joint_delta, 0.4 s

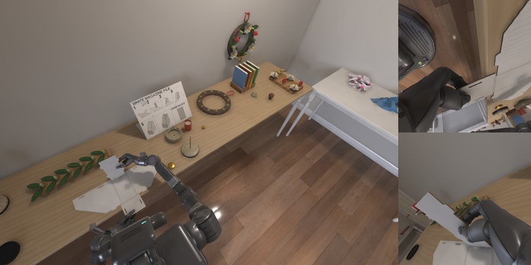R joints 39 10 -16 68 83 -46 18, 635 -34 917, 1 98 -20, 100 -1 1, 0, tips 17 40 124, 22 53 124, 8 52 125, -10 43 56, -22 42 51. L joints 4 24 -27 117 54 -61 142, 378 11 800, 36 -93 0, 1 1 100, 0, tips 14 -39 124, 23 -51 125, 6 -51 125, -10 -43 56, -22 -42 51. Torso joints 271. Base. Camera -79 -68 1961, 48 -40 -78, -59 -80 4

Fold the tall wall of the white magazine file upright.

R502508484493514508498501t501526488i498489495m497484491r500499500l501499501 L472521512524510509495501t500501500i500497500m500498500r500500500l500500500 B500500500
